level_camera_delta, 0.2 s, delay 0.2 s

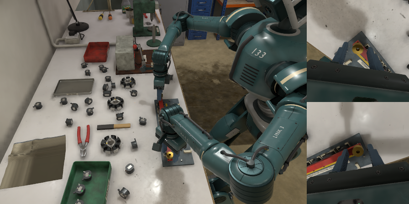R 28 710 847, 0 100 1, 13 -1 99, 49. L 58 710 495, 2 100 -1, -66 2 75, 49. Base. Camera 1568, 0 67 74, 100 1 0

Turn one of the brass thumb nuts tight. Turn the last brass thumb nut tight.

R505437512500500500511 L507437489500500500511 B500500500
